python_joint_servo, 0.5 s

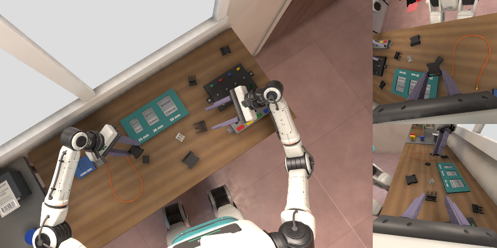R joints 37 34 -12 88 -91 99 -61, 498 -176 852, 3 77 -63, 100 -3 0, 66. L joints 80 41 -74 78 109 -92 64, 493 160 858, -21 -44 -87, -47 83 -30, 45. Torso joints 260. Base. Camera 356 -19 1902, 14 -5 -99, -34 -94 0
right.servo_j([0.644, 0.585, -0.203, 1.537, -1.585, 1.736, -1.067])
right.gripper.move(0.066)
left.servo_j([1.396, 0.717, -1.288, 1.368, 1.909, -1.606, 1.118])
left.gripper.move(0.045)
torso.move(0.260)
base.move(0.000, 0.000, 0.000)

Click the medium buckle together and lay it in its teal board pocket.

right.servo_j([0.592, 0.574, -0.206, 1.602, -1.594, 1.699, -1.035])
left.servo_j([1.332, 0.561, -1.198, 1.093, 1.987, -1.386, 1.047])
left.gripper.move(0.035)
